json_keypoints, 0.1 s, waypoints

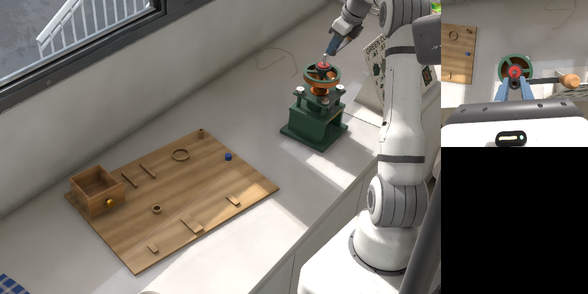R 537 -434 334, 34 4 -94, 9 -100 -1, 23. Base. Camera -281 953 1233, 52 -57 -64, -73 -69 2
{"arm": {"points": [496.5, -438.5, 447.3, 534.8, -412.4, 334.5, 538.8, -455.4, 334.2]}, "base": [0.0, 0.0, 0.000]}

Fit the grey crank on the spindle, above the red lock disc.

{"arm": {"points": [508.3, -436.8, 444.7, 547.7, -422.3, 331.9, 549.6, -442.6, 331.7]}, "base": [0.4, 0.0, 0.000]}
